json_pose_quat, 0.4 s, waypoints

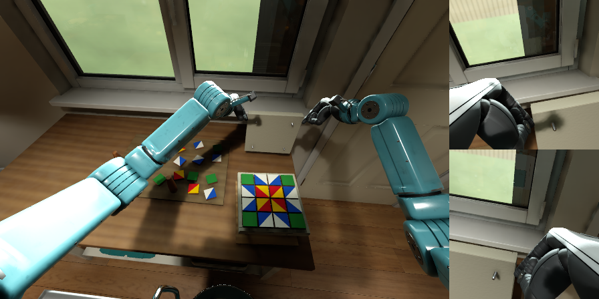R 641 -224 992, 15 52 -84, 98 -22 4, 0, tips 21 44 80, 17 46 124, 6 43 74. L 642 -18 990, 15 -52 -84, -97 -23 -4, 0, tips 21 -44 80, 18 -46 124, 6 -43 74. Base. Head 5 48. Camera 140 7 1381, 66 6 -74, 9 -100 0
{"right": {"position": [0.641, -0.224, 0.992], "rotation": [0.163, -0.745, -0.604, -0.232], "gripper": 0.000, "thumb": [0.021, 0.044, 0.080], "index": [0.017, 0.046, 0.124], "middle": [0.006, 0.043, 0.074]}, "left": {"position": [0.642, -0.018, 0.990], "rotation": [0.160, 0.750, -0.599, 0.231], "gripper": 0.000, "thumb": [0.021, -0.044, 0.080], "index": [0.018, -0.046, 0.124], "middle": [0.006, -0.043, 0.074]}, "base": [0.000, 0.000, 0.000], "head": [0.091, 0.840]}

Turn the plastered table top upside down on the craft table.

{"right": {"position": [0.640, -0.213, 0.993], "rotation": [0.169, -0.738, -0.609, -0.236], "index": [0.019, 0.041, 0.122], "middle": [0.006, 0.044, 0.075]}, "left": {"position": [0.639, -0.030, 0.993], "rotation": [0.167, 0.743, -0.604, 0.236], "thumb": [0.022, -0.045, 0.081], "index": [0.019, -0.042, 0.122]}, "base": [0.002, 0.015, 0.008]}
